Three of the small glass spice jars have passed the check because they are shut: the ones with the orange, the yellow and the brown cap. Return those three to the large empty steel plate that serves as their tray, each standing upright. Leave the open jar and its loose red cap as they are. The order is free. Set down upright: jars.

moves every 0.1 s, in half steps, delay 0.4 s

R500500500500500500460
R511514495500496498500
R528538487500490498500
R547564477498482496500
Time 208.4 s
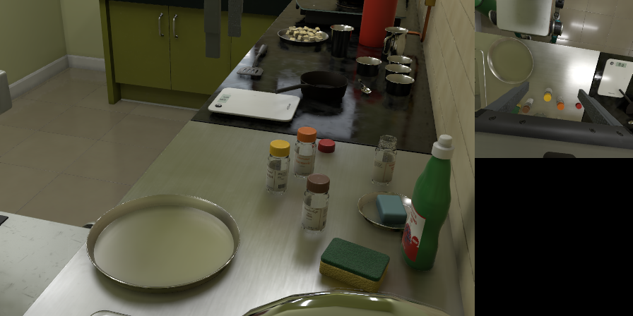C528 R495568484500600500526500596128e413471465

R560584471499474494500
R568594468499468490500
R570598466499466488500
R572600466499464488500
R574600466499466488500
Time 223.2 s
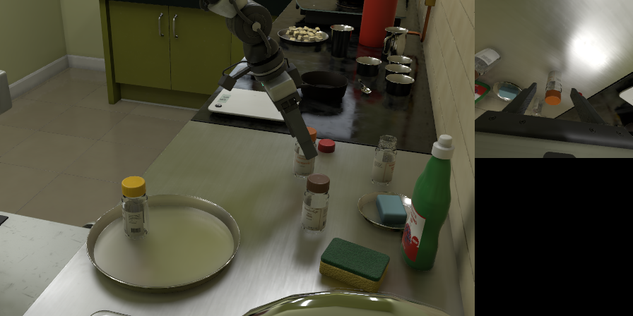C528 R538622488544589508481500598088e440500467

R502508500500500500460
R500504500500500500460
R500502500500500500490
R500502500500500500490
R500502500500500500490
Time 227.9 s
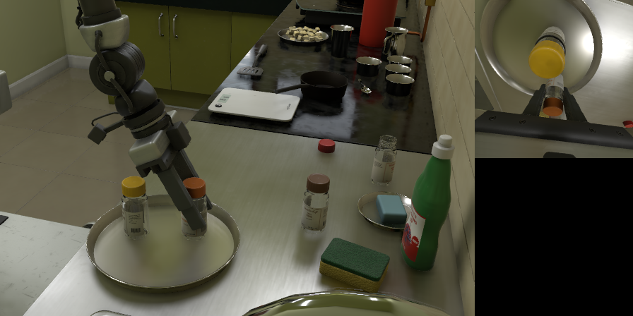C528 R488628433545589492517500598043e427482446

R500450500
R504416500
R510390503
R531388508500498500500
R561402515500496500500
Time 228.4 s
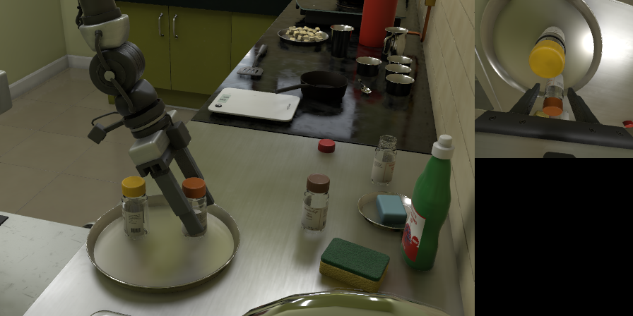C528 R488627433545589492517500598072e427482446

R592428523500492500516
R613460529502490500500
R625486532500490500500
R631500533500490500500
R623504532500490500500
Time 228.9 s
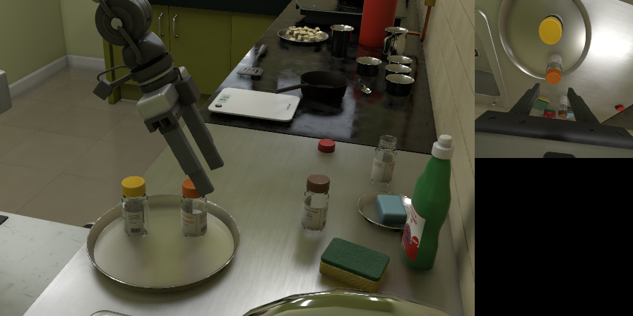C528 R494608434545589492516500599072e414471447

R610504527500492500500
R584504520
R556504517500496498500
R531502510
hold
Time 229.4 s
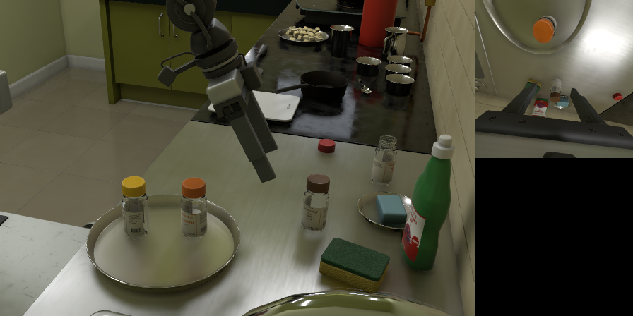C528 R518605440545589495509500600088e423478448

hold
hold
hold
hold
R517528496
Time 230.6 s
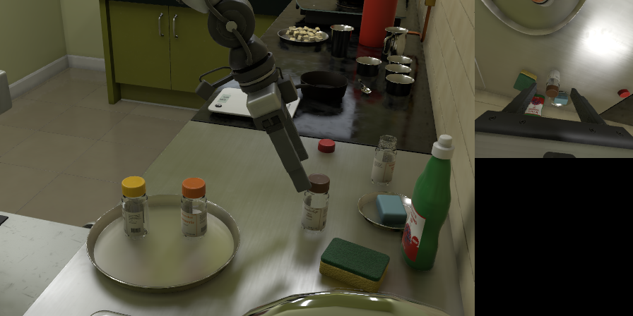C528 R531612442545589497507500600088e434490447

R514528500500500500460
R508516499500500500460
R502508500500500498460
R500504500500500500490
R500504500500500500490
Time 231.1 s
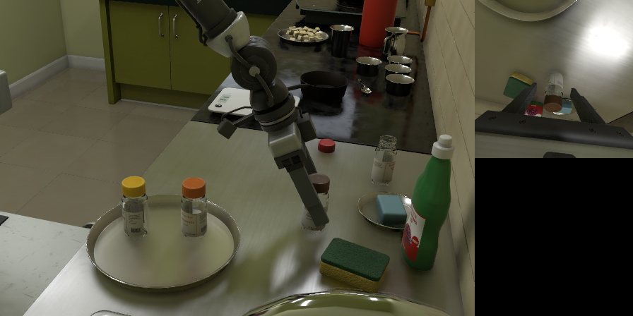C528 R540627441545589497507500600078e443503446

R500504500500500500490
hold
hold
hold
hold
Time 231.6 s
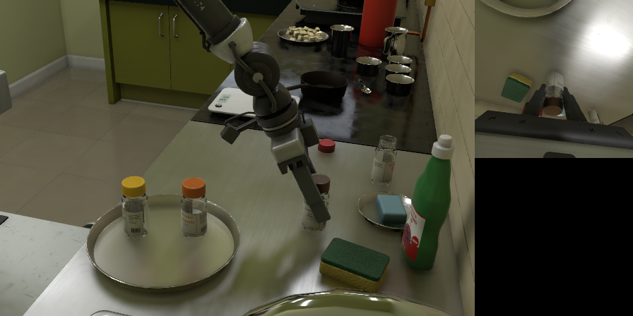C528 R540628441545589497507500600042e444505446

R500480500
R498454500
R491426495
R481414492
R481434492
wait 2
R498494498
hold
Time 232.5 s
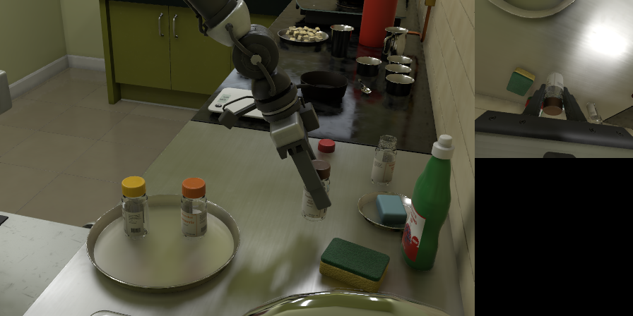C528 R539620440546589497507500600042e440499446

hold
R481496470500504500500
R463492439500506500500
R440488409500510500500
R423488397500514500500
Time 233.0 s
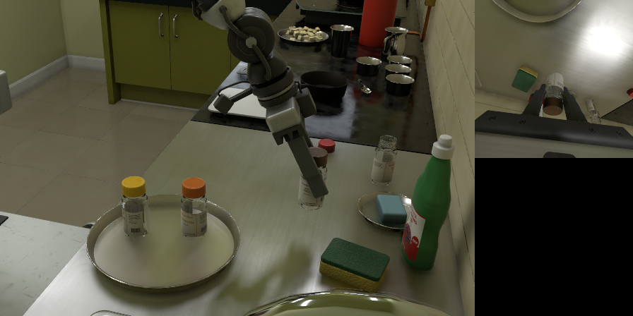C528 R538615440545589497507500600042e438495445

R407490399500518500500
R394492405500520500500
R380496420500520502500
R371500435500520502500
R365504452500520502500
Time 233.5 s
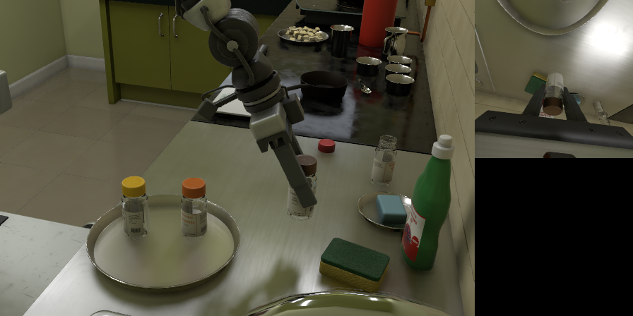C528 R530613428545589495512500599042e433491439

R359508466500520502500
R359514480500518500500
R364522491500516500500
R379534498500514502500
R399544505500510502500
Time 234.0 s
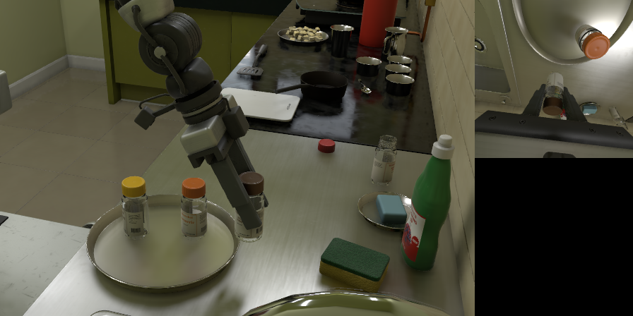C528 R507613412544589489525500597042e423481434

R427552508
R453556507
R475552505
R488542503
R494526501
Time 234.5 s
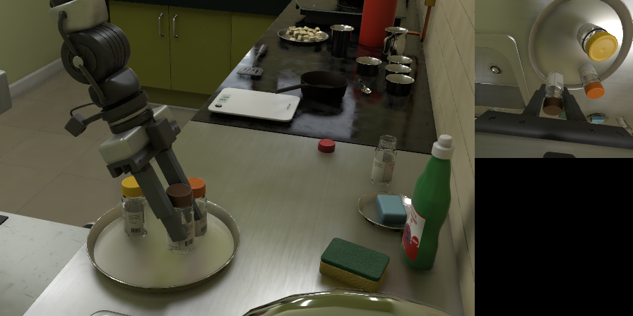C528 R482618410543589484535500594042e416475436

hold
hold
R500502500
hold
hold
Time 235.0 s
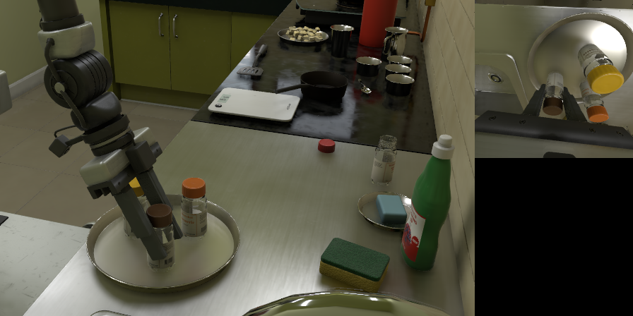C528 R476627411542589483536500593042e421480434

R500502500500500500530
hold
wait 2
R500484500
R500454500
R496420502
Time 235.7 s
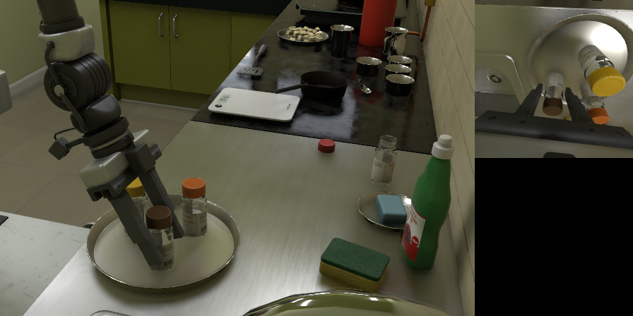C528 R476627411542589483536500593059e422480434

R489392505
R479382508
R471382511
R464396514500500500540
R462416516500500500540
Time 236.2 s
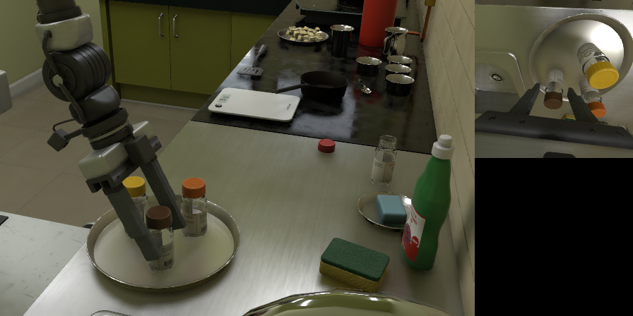C528 R476622411542589483536500593072e418476435

R468442514500500500540
R479466508500500500528
hold
hold
hold
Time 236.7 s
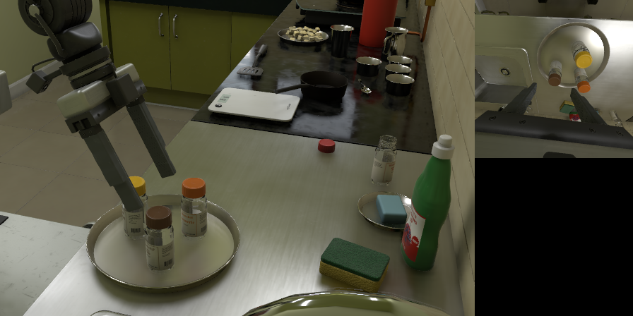C528 R471600413542589483536500593100e396463442

hold
hold
hold
hold
hold
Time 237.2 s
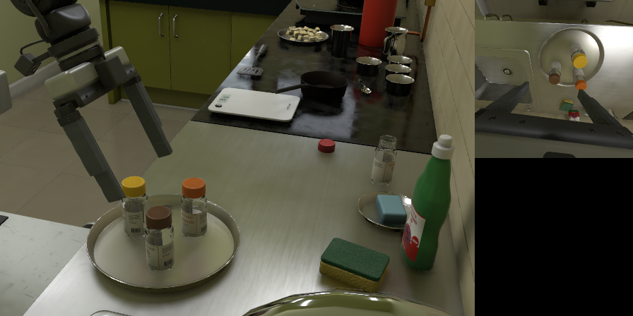C528 R468596414542589483536500593128e391461444

hold
hold
hold
hold
hold
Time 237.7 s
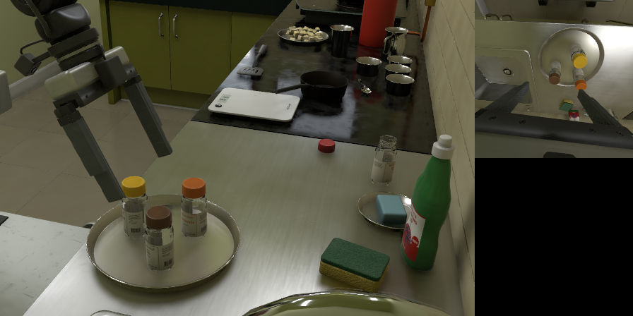C528 R468596414542589483536500593128e391461444

hold
hold
hold
hold
hold
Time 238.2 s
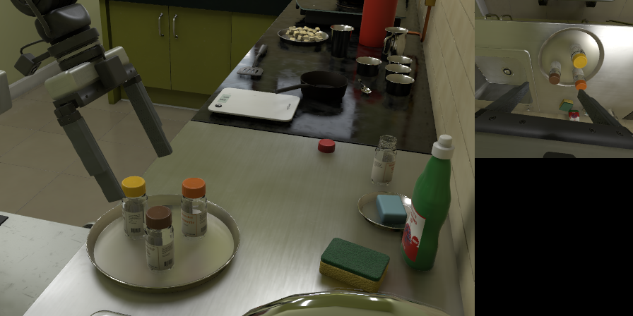C528 R468596414542589483536500593128e391461444

done
